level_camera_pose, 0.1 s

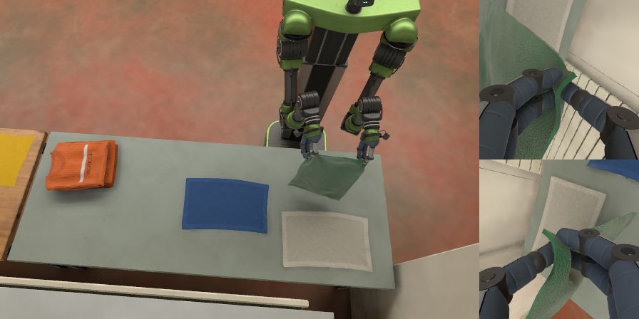R 314 1296 593, -5 82 -57, -36 52 77, 0, tips 0 -5 141, 12 6 144, -12 8 145. L 550 1295 571, -5 82 -57, 13 -56 -82, 0, tips 0 6 145, 12 -5 147, -12 -5 147. Base. Camera 2599, 1 91 40, 100 -2 0
R579824398495582443464552577000t500500500i500500500m500500500 L637824393495582443513444418000t500500500i500500500m500500500 B500500500

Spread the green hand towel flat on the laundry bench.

Rt500515491i500487493m500485493 Lt500474484i500521488m500522488
